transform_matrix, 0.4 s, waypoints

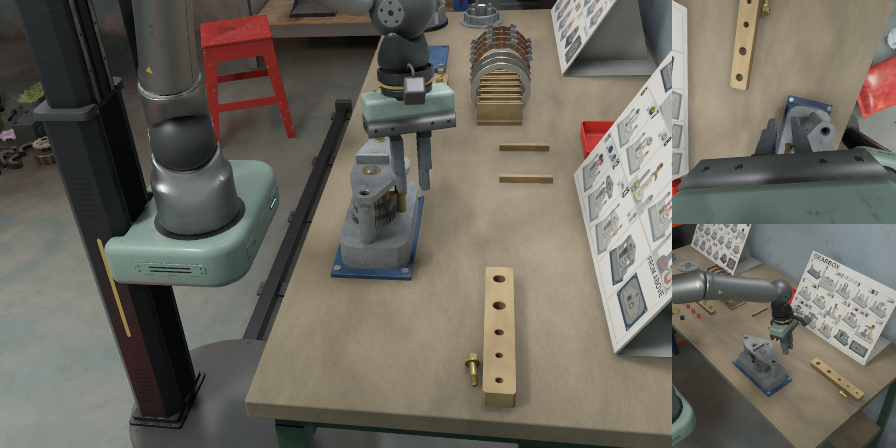R 454 -224 141, 4 -14 -99, -95 -31 0, 20. Camera 550 -1071 638, -20 81 -55, 98 18 -9
matrix: 0.308 -0.951 0.043 0.454 -0.940 -0.311 -0.139 -0.224 0.146 0.002 -0.989 0.141; gripper: 0.020

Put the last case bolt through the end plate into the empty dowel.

matrix: 0.787 -0.586 0.195 0.488 -0.569 -0.810 -0.141 -0.311 0.241 0.000 -0.971 0.102
